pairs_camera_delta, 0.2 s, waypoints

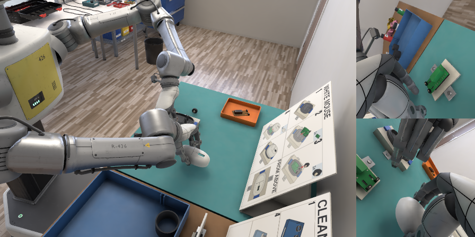R 43 115 813, 33 79 52, 42 -61 67, 52, tips 13 16 134, 26 83 135, 7 84 135, -11 46 60. L -21 38 876, 33 85 42, 41 -53 74, 13, tips 15 -30 134, 16 -71 136, 7 -47 80, -11 -44 71. Base. Camera 661, 5 -77 -64

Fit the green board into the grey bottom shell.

R: position x=+0 y=+0 z=+0 rotation rx=+0.0 ry=-0.3 rz=-0.4 grip=-16 thumb thumb_x=+0 thumb_y=+23 thumb_z=-4 index index_x=-1 index_y=-10 index_z=-1 middle middle_x=-1 middle_y=-10 middle_z=-2 ring ring_x=+0 ring_y=+0 ring_z=+1 | L: position x=-48 y=+26 z=-16 rotation rx=+0.1 ry=+0.4 rz=+0.8 grip=-1 thumb thumb_x=+0 thumb_y=+0 thumb_z=+0 index index_x=+0 index_y=+0 index_z=+0 middle middle_x=+0 middle_y=+0 middle_z=+0 ring ring_x=+0 ring_y=+0 ring_z=+0 | base forward=+0 left=+1 turn_left=+0.0
